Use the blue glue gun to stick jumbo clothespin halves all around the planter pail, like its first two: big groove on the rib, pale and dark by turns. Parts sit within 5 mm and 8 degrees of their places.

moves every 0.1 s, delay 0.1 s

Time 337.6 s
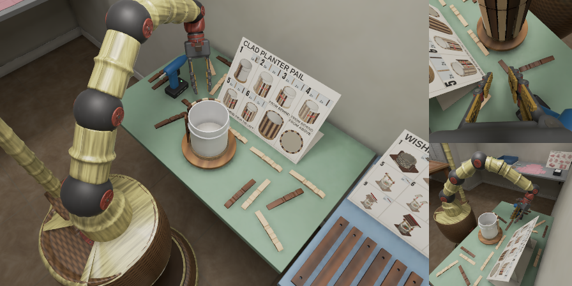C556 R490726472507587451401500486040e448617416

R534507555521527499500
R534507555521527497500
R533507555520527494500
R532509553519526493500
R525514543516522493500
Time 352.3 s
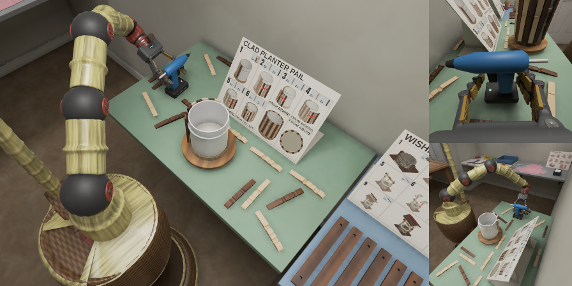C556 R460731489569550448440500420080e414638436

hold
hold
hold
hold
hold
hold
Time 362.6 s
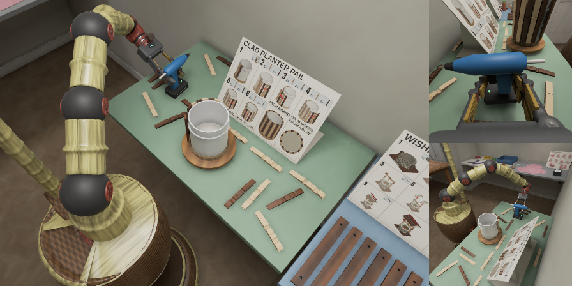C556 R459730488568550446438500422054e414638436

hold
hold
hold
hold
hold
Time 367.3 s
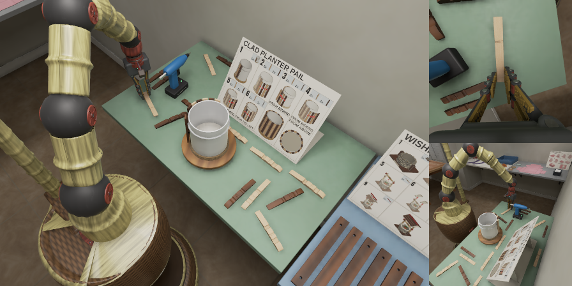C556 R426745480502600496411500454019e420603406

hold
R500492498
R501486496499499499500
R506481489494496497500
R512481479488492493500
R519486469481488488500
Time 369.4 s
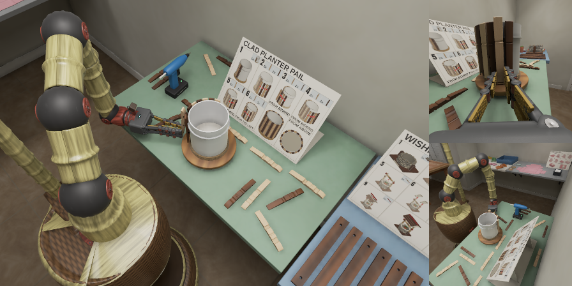C556 R467733422597502474474500403018e403629423

hold
hold
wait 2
R502500497
R504501495
R505501495500499500500
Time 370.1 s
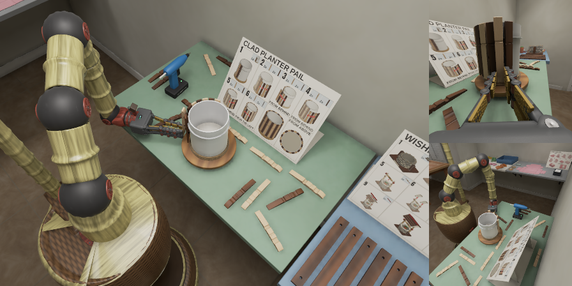C556 R468733421597501474474500403018e403629423

R505500496
R504499497
hold
R502499498
hold
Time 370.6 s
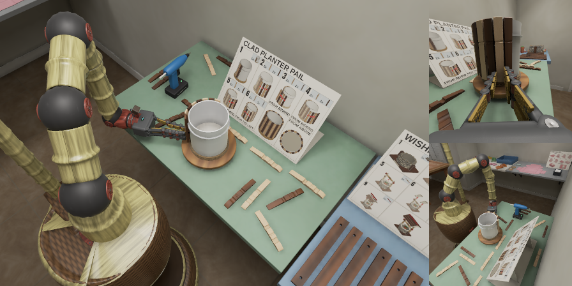C556 R470734420597501475475500403018e405630423

hold
R501498498
R502498498
hold
hold
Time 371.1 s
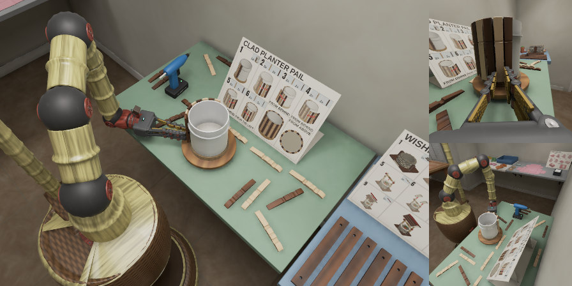C556 R471734420597501475475500403018e405630423

R502499498
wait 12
R500498499
hold
hold
hold
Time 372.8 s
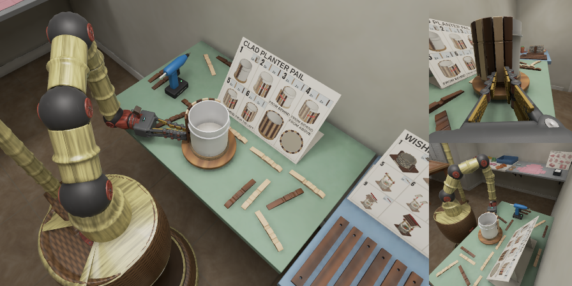C556 R471734420597501475475500403018e406630423

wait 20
R500499499500500500509
hold
hold
hold
hold
R500498498
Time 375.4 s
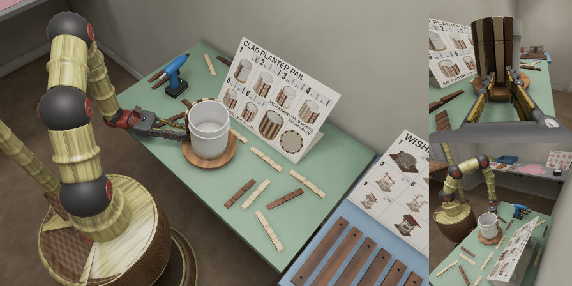C556 R471734420597501475475500403028e406630423

R499498499
R496498500
R490498501
R481498503
R477498505
R478499505
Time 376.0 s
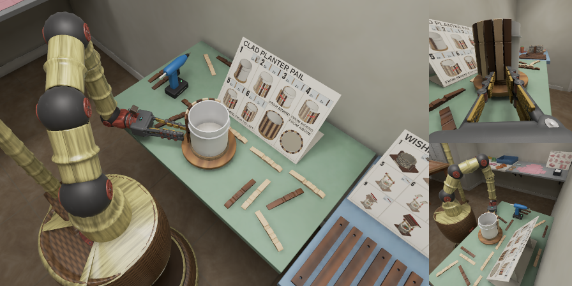C556 R468734420597501475475500403028e402630423

R486499503
R494499500
hold
hold
R500498499
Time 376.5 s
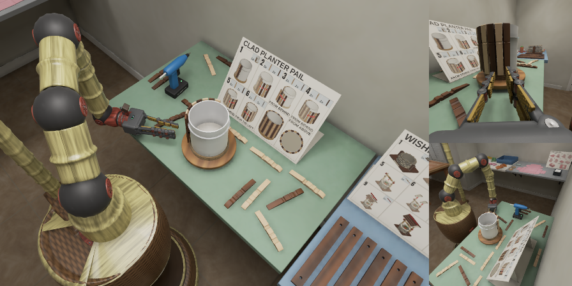C556 R460734422597501475475500403028e397630422

R499494497501501502472
R499487492502504506500
R498476485504508513500
R498463478507513519500
R496455473510516524500
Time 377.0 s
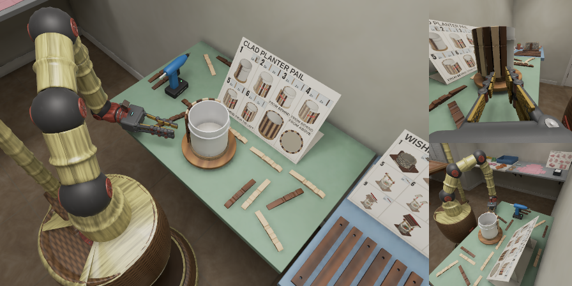C556 R460730420595511470470500405022e399620416

R496452471512517526500
R496451471514518526500
R498451473516520526500
R501453476519521527500
R510464485522521526500
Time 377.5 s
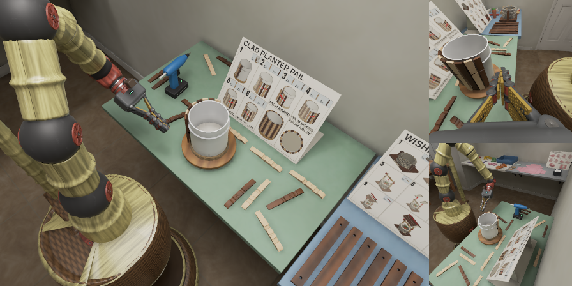C556 R458706406567558454443501418000e415584372

R518475494523521525500
R524483502524521523500
R526487506526520520500
R527490506527519517500
R524496505525517513500
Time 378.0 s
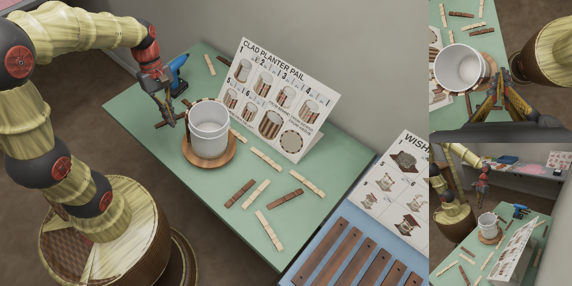C556 R466694403522592468419499442000e418577340

R520504504520514509500
R511513503512510504500
R504518503505506501500
R498515503501506499500
R497509504500507499500
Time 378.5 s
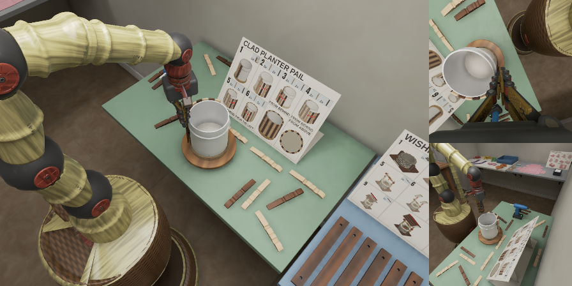C556 R476697407499600500406499465000e418577337

R497502505500509499500
R498500505500510500500
R498499507500512500500
R498499509500514500500
R499498511500516500500
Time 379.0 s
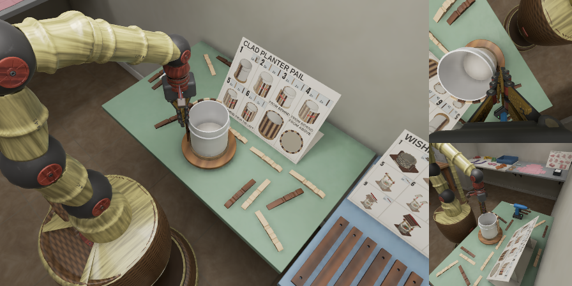C556 R475700410500600500402500481000e420577340

R500498512501518500500
R500498512501518500500
R501498511501517500500
R501499509500515500500
R501499507500513500500
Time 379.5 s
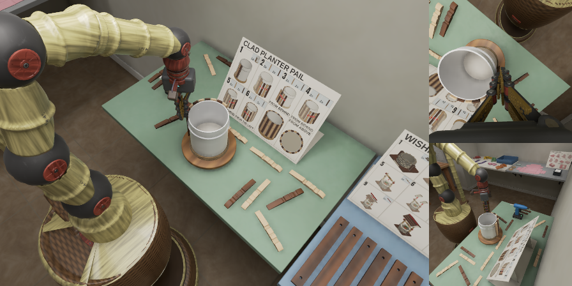C556 R475700417500600500401500512000e422577344

R501499505500509500500
R501498502501504500500
R500496499
R500493497
R500485497500501500500
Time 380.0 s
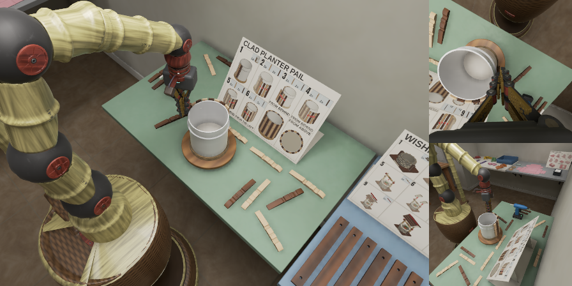C556 R475700419500600500403500526000e423577346

R502476498
R511468504500500500500
R522466510
R533467518
R540470523
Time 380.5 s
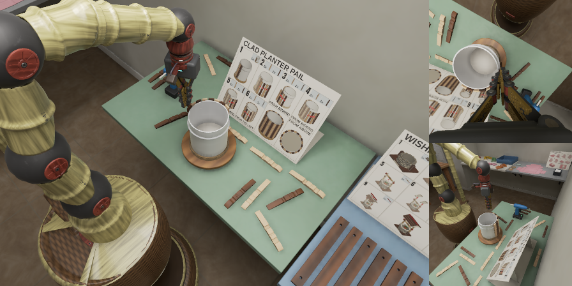C556 R478689420500600500403500526000e422577344

R542471524
R539473522
R530478516
R520485510
R510492504
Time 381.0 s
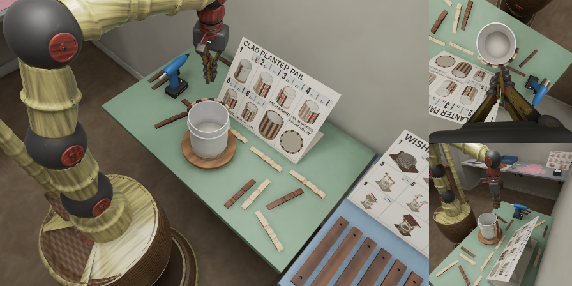C556 R499674433499600500403499526000e433579355

hold
hold
hold
hold
hold
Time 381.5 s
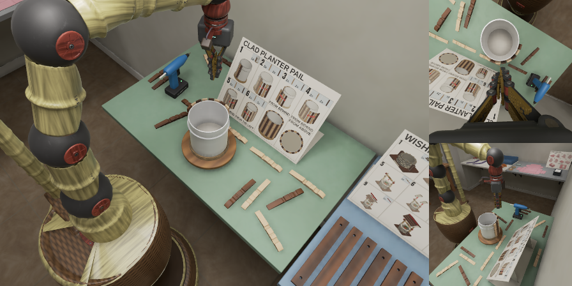C556 R501672434500600500403500526000e435579357

R501500499
hold
hold
hold
R495506501500503500540
R490517505500507500500
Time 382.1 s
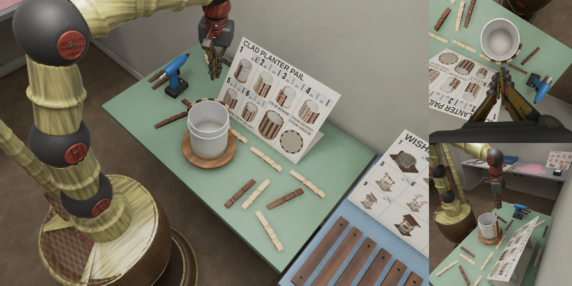C556 R502672434500600500403500526000e435579357

R482533512500513500500
R476545517501518500500
R471554519501521500500
R469556520501522500500
R469557520500522500500e507509531
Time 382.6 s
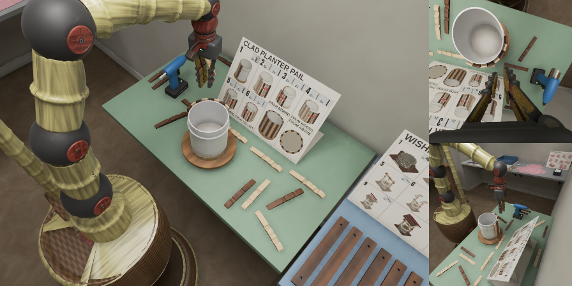C556 R492691442500600500413500549019e436581363

R469557520501522500500
R470557521501522500500
R471556519501522500500
R476551516501518500500
R482545511502513500500
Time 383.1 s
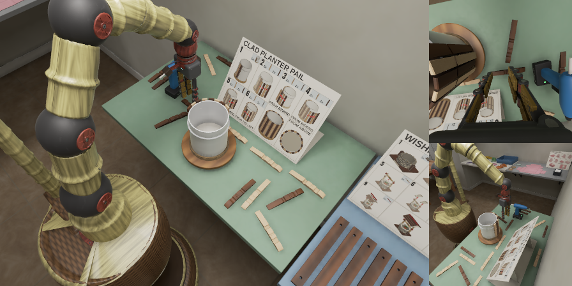C556 R476722453500600499439501579040e439588380

R490532505502507500500
R497518500
R500506499
R500501499
hold
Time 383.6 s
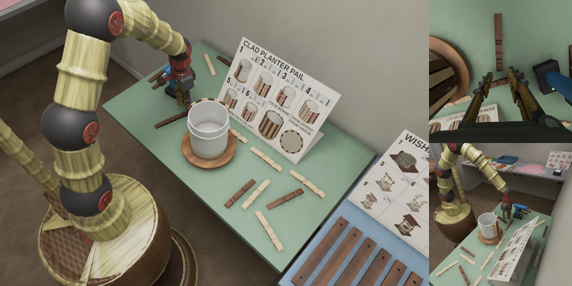C556 R471737456500600500449500586040e440594388

hold
hold
R500503498500501500490e501508502
R500509497
R500515496
R501515497
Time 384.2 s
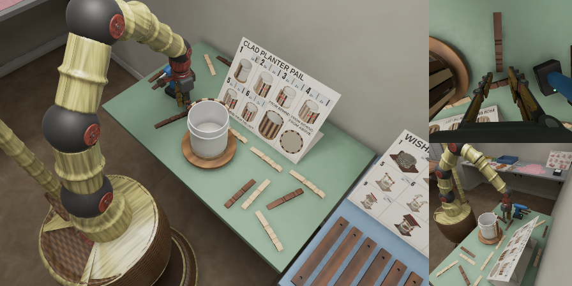C556 R471739456500600500450500587040e440596388

R500514497
R500508498
R500502498
hold
hold
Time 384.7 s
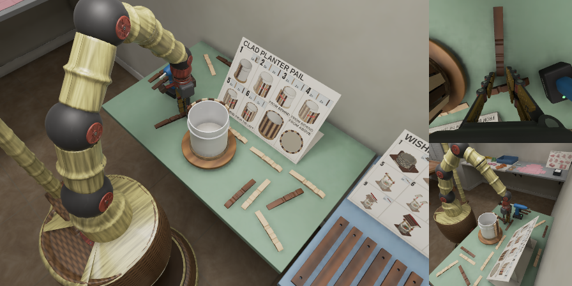C556 R471746456500600500450500587030e442598391

R500499499500501500487
hold
hold
hold
hold
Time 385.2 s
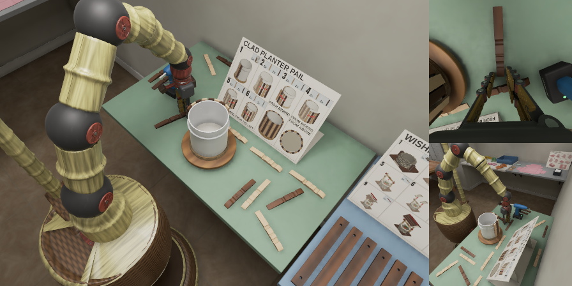C556 R471746456500600500451500587030e442599392

hold
hold
hold
R500491499
R500482500500499500500
R500467503501497499500
